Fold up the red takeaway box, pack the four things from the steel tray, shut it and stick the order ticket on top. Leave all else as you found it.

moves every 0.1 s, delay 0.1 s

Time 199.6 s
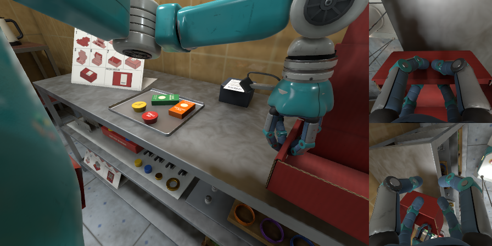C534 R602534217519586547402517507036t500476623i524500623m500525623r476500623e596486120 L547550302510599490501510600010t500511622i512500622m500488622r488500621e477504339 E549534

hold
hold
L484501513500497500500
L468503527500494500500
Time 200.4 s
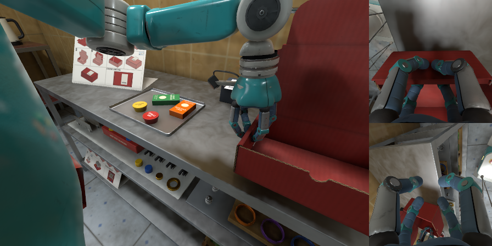C534 R602534217519586547402517508036t500476623i524500623m500525623r476500623e596486120 L530553317511599491489510599010t500511622i512500622m500488622r488500621e454503346 E549534

L476507521500496500500
L487510511500498500500
R500499499 L495512504
L499511500
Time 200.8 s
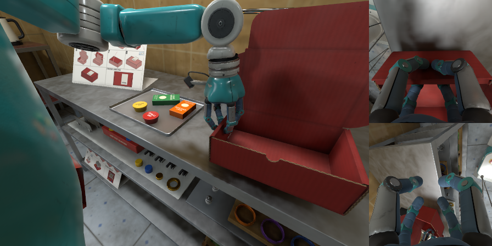C534 R602534217519586547402517508036t500476623i524500623m500525623r476500623e596486120 L522557325511599492484510598010t500511622i512500622m500488622r488500621e445503347 E549534

L500509499i465500467m501534470r532500475
L500507499t500483489i471500477m501528479r525500483
Lt500494497i489500494m500511494r510500495
R500499499 Lt500501500i501500500m500499500r499500500
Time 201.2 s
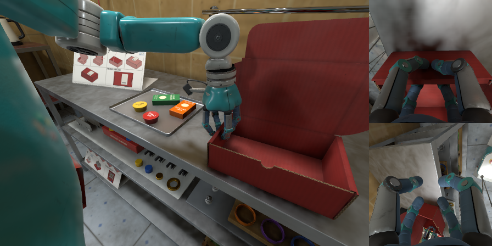C534 R602534217519586547402517508036t500476623i524500623m500525623r476500623e596486120 L522561325511599492484510598010t500511622i512500622m500488622r488500622e446504346 E549534

Lt500502500i502500500m500498500r498500500
Lt500503500i503500500m500497500r497500500
Lt500504500i504500500m500497500r497500500
Lt500513500i514500500m500488500r488500500
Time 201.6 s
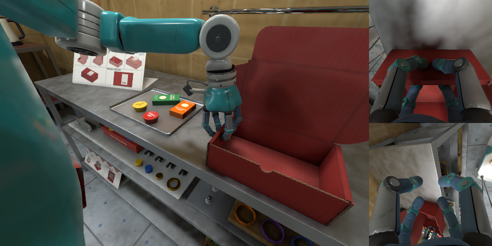C534 R602534217519586547402517508036t500476623i524500623m500525623r476500623e596486120 L522561325511599492484510598017t500514622i515500622m500484623r484500622e446504346 E549534

Lt500512500i515500500m500487500r486500500
L500499500t500508501i510500501m500491501r490500501
Li504500501r496500501
Li500500501r500500501
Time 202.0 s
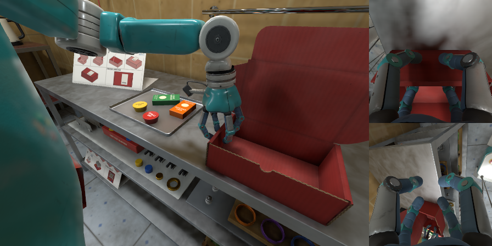C534 R602534217519586547402517508036t500476623i524500623m500525623r476500623e596486120 L522561325511599492484510598040t500526623i527500623m500473623r472500623e446504346 E549534

Li499500500
Lm500501500r501500500
hold
hold
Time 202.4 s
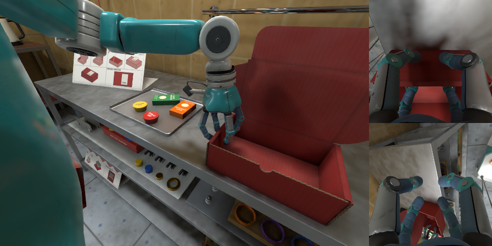C534 R602534217519586547402517508036t500476623i524500623m500525623r476500623e596486120 L522561325511599492484510598040t500526623i527500623m500473623r473500623e446504346 E549534

L500477499
L499458499t500504500i504500500m500496500r496500500
L493464502t500513500i512500500m500487500r488500500
L484480507501499501500t500521500i520500500m500479500r480500500
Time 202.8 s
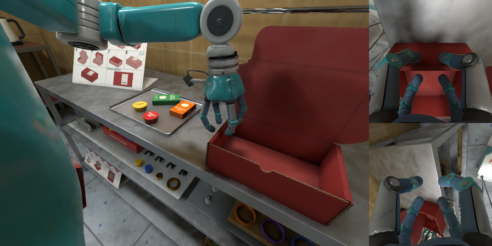C534 R602534217519586547402517508036t500476623i524500623m500525623r476500623e596486120 L522550325512599492484510598043t500528623i529500623m500472623r471500623e445499349 E549534

L471492516502499502500t500525500i525500500m500474500r475500500
L461500523502499503500
L461502532502499504500
L466501539502499504500
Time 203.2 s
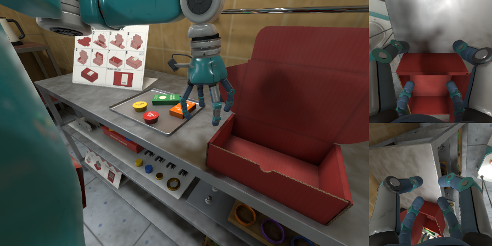C534 R602534217519586547402517508036t500476623i524500623m500525623r476500623e596486120 L508548334508600495482507598094t500554623i553500624m500447624r447500624e431492350 E549534

L474501545502499503500
L480501548502499503500
L484501550502500502500i501500500r499500500
L487501551502500502500
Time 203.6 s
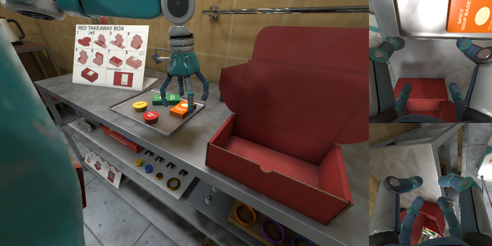C534 R602534217519586547402517508036t500476623i524500623m500525623r476500623e596486120 L498549354504600498481503598098t500556623i555500623m500444624r445500623e424486349 E549534

L490500551502499503500
L492499547502499502500
L495499529
L498499509
